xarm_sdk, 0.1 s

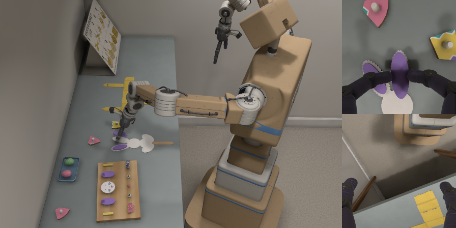R 288 -193 265, 0 0 -100, 0 100 0, 126, tips 0 -74 146, 0 74 147. L 562 333 40, 33 9 -94, 25 -97 -1, 21, tips 0 20 131, 0 -17 130. Base. Camera -147 1374 1327, 29 -67 -68, -90 -43 4
right.set_servo_cartesian([288.2, -193.4, 265.4, 180.0, -0.1, 180.0])
right.set_gripper_position(850)
right.move_thumb(0.0, -74.4, 146.1)
right.move_index(0.0, 73.6, 146.7)
left.set_servo_cartesian([562.4, 332.9, 39.6, -179.7, -19.8, 14.3])
left.set_gripper_position(139)
left.move_thumb(0.0, 20.2, 130.5)
left.move_index(0.0, -17.1, 130.3)
base.move(0.0, 0.0, 0.0)

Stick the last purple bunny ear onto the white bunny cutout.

right.set_servo_cartesian([288.1, -193.2, 265.5, 180.0, -0.1, 180.0])
left.set_servo_cartesian([562.8, 331.6, 26.3, -179.9, -20.0, 13.0])
left.set_gripper_position(40)
left.move_thumb(0.0, 15.0, 127.6)
left.move_index(0.0, -8.4, 126.3)
